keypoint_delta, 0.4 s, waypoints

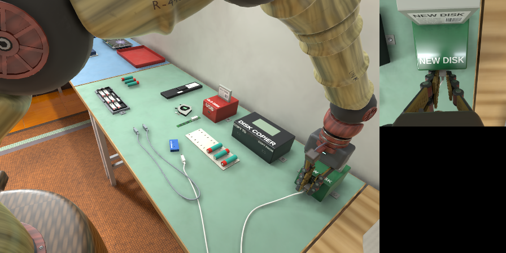R 359 527 420, 0 100 0, 60 0 -80, 15. Base. Camera 578, 2 61 79, 100 -3 0

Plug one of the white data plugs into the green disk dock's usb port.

R507495504510500499502500509 B500500500
